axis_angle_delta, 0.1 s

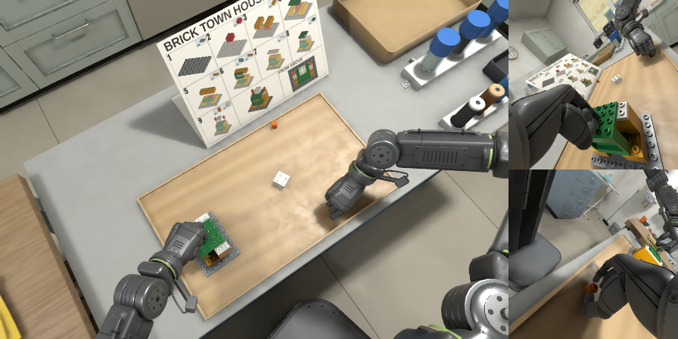R 333 -303 865, 1 0 -100, 0 100 0, 11, tips 14 23 91, 14 56 91, 6 36 62, -8 34 55, -18 33 50. L 508 -16 941, 4 -34 -94, -32 89 -33, 0, tips 17 -37 68, 14 -43 105, 5 -37 62, -8 -34 55, -19 -32 50. Base. Camera 323 29 1733, 25 -28 -93, -73 -68 1

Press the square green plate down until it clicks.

right position: 0.2 0.0 -0.3; gripper: 0.7; thumb: 0.0 0.1 0.0; index: 0.0 -0.5 0.0; middle: 0.0 0.0 0.0; ring: 0.0 0.0 0.0; little: 0.0 0.0 0.0
left position: 0.2 -0.3 -0.2; rotation: 0.85 0.51 -0.15 1.3; thumb: 0.0 0.0 0.0; index: 0.0 0.2 0.0; middle: 0.0 0.0 0.0; ring: 0.0 0.0 0.0; little: 0.0 0.0 0.0
base: 0.0 0.0 0.0
